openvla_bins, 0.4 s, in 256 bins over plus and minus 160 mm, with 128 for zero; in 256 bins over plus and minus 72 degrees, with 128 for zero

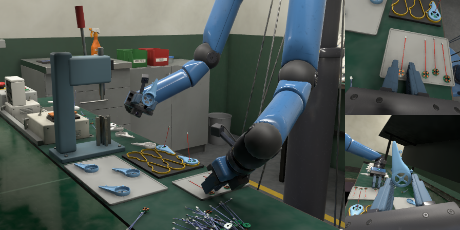R -80 -39 1216, 25 0 -97, -88 -41 -23, 39. L 96 173 985, -40 54 74, 83 -13 54, 20. Base. Camera 426, 1 -97 -24

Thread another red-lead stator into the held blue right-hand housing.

128 128 128 128 128 128 0 128 129 128 127 128 128 43 128 128 128
